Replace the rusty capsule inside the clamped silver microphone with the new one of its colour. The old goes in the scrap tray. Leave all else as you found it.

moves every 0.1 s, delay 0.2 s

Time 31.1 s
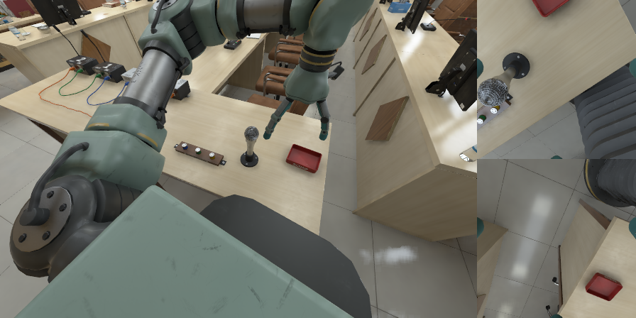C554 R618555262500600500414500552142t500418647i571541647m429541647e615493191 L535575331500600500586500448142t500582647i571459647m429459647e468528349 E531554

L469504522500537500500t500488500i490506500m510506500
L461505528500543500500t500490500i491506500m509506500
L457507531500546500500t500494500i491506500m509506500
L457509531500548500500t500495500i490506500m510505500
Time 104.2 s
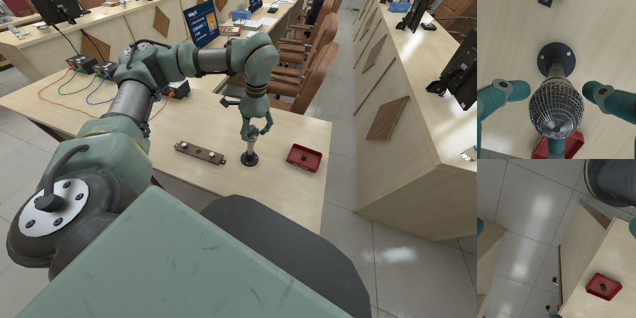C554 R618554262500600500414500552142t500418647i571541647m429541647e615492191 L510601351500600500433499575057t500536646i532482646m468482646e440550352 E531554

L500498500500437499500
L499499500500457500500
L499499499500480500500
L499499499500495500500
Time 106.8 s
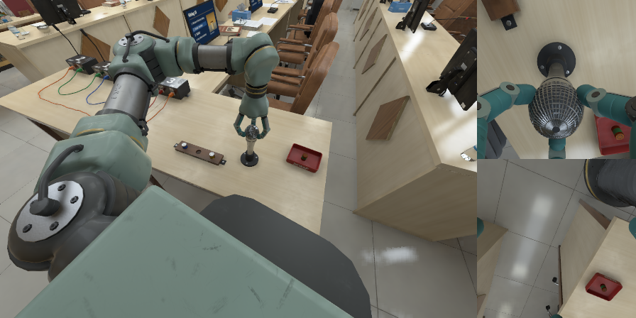C554 R618554261500600500414500552142t500418647i571541647m429541647e615492191 L510601351500600500538500592044t500529646i526485646m473485646e440543351 E531554

L499498499500561500500
L498498499500561500500
L498498499500561500500
L498498499500561500500
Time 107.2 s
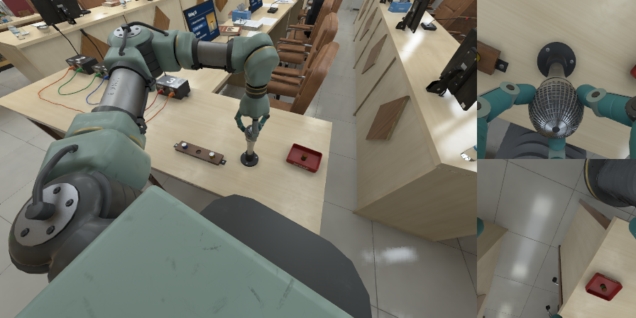C554 R618554261500600500414500552142t500418647i571541647m429541647e615492191 L510601351500600500592500538044t500529646i526485646m474485646e440539351 E531554

L498498499500561500500
L498498500500561500500
L498498500500561500500
L499498500500561500500
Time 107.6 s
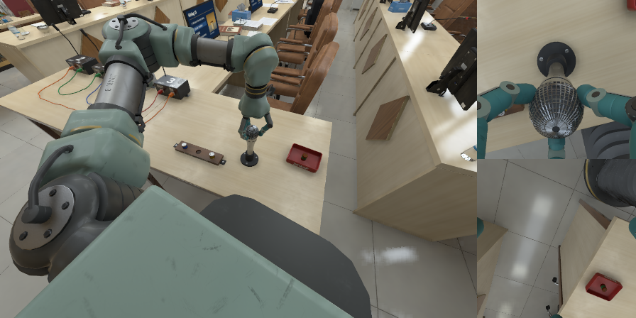C554 R618554261500600500414500552142t500418647i571541647m429541647e615492191 L510602351500600500592500462044t500529646i526485646m474485646e440535350 E531554

L499498500500561500500
L499498500500561500500
L499498500500561500500
L499498500500557500500
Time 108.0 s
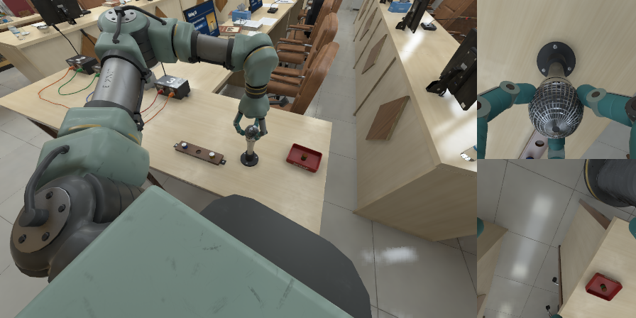C554 R618554261500600500414500552142t500418647i571541647m429541647e615492191 L510602351500600500538500408044t500529646i526485646m474485646e440532350 E531554

L499498500501539500500
L499498500501519500500
hold
hold
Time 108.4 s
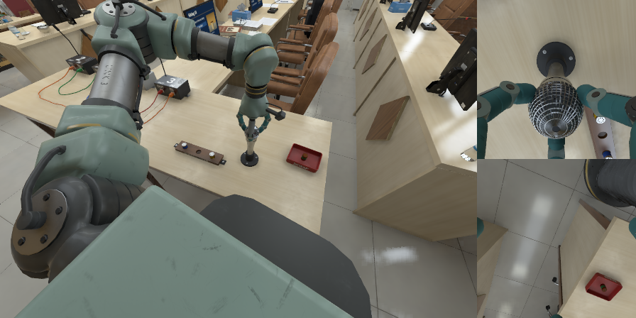C554 R618554262500600500414500552142t500418647i571541647m429541647e615492191 L510602351500600500477500403044t500529646i526485646m474485646e441530349 E531554

hold
Lt500491497i488507496m513506496
L499498500500499500500t500499500i499500500m501500500
Lt500501500i501499500m499499500
L499499500500497500500t500502500i502499500m498499500
L499499499500490500500t500503500i502498500m497498500
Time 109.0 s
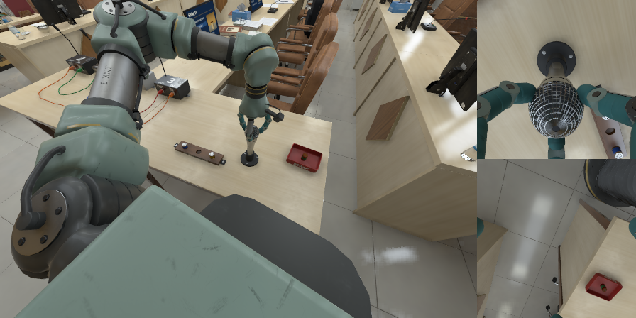C554 R618554262500600500414500552142t500418647i571541647m429541647e615492191 L510601351500600500475500403046t500531646i528485646m473484647e441530349 E531554

L499499499500479500500t500503500i503498500
L499499499500461500500i502499500
L499499499500445500500t500502500i501499500m498499500
L499499499500436500500i501499500
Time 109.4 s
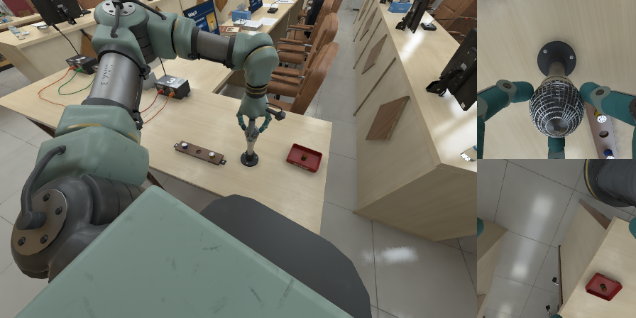C554 R618554262500600500414500552142t500418647i571541647m429541647e615492191 L510601351500600500501500400054t500535646i531483646m470483647e441531349 E531554

L499499499500433500500t500501500
L499499499500433499500t500501500
L499499499501433500500m499500500
L499499499501433500500
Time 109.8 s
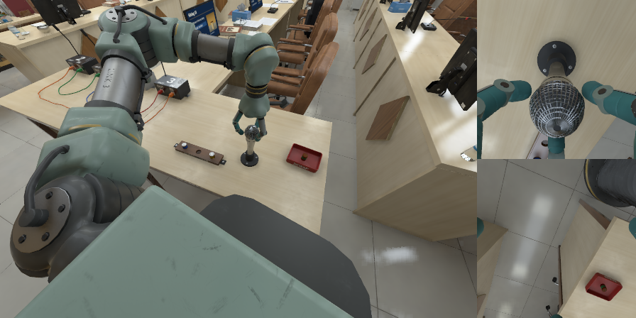C554 R618554262500600500414500552142t500418647i571541647m429541647e615492191 L510601351500600500575500434056t500536647i532482646m469482647e440534350 E531554

L499499499500433500500
L499499499500433499500
L499499499500433500500
L499499499500433500500
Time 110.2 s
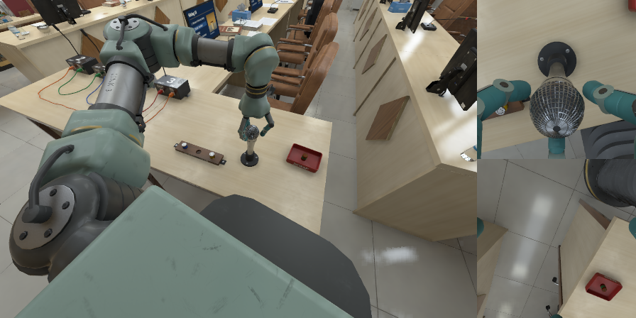C554 R618554262500600500414500552142t500418647i571541647m429541647e615492191 L510601351500600500600500503057t500537647i532482646m468482647e440538351 E531554

L499499499500433500500
L499499499500433500500
L499499499500433500500
L499499500501433500500
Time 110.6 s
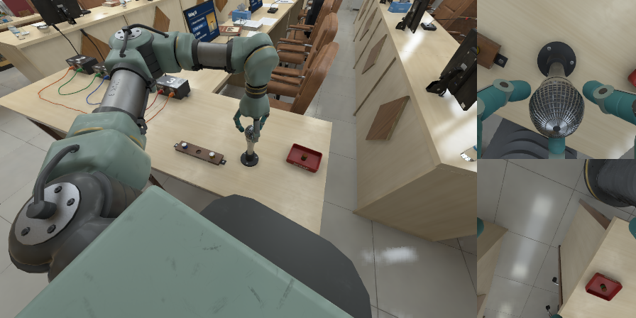C554 R618554262500600500414500552142t500418647i571541647m429541647e615492191 L510602351500600500562500578057t500537647i532482646m468482647e440543351 E531554

L499499500501433500500
L499499499500433500500
L499499499500433500500
L499498499500433500500
